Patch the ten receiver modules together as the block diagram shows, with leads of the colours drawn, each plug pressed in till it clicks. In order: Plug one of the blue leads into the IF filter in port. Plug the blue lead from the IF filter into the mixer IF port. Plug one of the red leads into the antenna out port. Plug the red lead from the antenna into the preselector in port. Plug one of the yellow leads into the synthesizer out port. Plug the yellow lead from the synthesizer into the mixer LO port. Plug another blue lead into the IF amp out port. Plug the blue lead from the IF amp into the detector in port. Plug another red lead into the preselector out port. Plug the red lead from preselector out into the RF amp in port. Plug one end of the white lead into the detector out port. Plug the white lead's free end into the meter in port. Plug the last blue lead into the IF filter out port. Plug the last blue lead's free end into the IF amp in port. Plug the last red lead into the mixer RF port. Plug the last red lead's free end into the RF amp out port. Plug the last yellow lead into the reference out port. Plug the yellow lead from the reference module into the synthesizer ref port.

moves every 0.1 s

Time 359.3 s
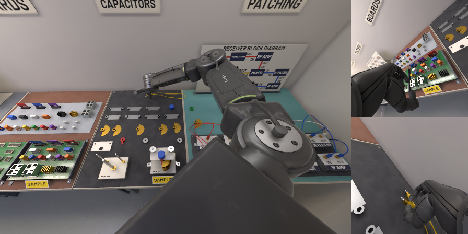C554 R459638391498600504466495594001t515529590i516547591m506538553r492535547l482535543e533562344 L372600263485599493545500411012t514478590i514443592m505464562r492466555l482467549e387559169 E458553

R490417489528477514500e546475500
R487409487528473513500i503488492e544473499
R485405487520471508500t502513494r500501500e533467496
R485403489511470502500e523459495
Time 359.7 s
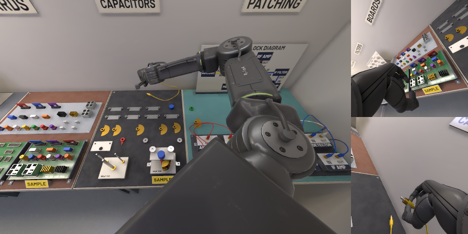C554 R455609389480594529445465576001t515529590i516547591m506538553r491536547l482535543e547552344 L372599263485599493545501411012t514478590i514443592m505464562r492466555l482467549e386559170 E458553

R488402492505469499500e517452493
R492402494503467500500t502513493
R497402495502467504500e516463490
R502402497501468509500e516480492
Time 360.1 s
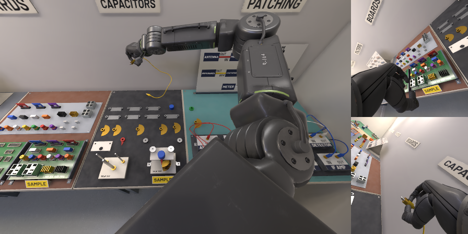C554 R451578386472593525422463550001t515528590i516547591m506538553r491536547l482535543e554537341 L372599263485599493545500411012t514478590i514443592m505464562r492466555l482467549e386559170 E458553

R505403499501470513500
R506405499502473518500
R506410499504480521500
R505415499505487523500
